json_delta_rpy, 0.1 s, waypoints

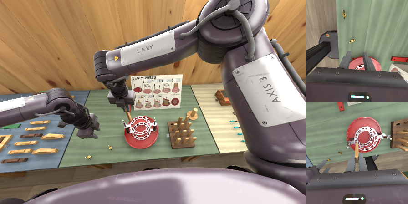R 444 103 331, 0 0 -100, -14 -99 0, 9. L 377 286 220, 1 0 -100, 100 -3 1, 34. Base. Camera 131 -3 777, 61 -7 -79, -10 -99 0

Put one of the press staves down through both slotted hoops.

{"right": {"position": {"x": -0.3, "y": 4.9, "z": -31.6}, "rotation": {"roll": 0.2, "pitch": -0.4, "yaw": 6.8}, "grip": 0.00}, "left": {"position": {"x": -0.2, "y": -0.5, "z": -0.4}, "rotation": {"roll": 0.1, "pitch": 0.4, "yaw": 0.5}}, "base": {"forward": 0.0, "left": -0.1, "turn_left": 0.0}}
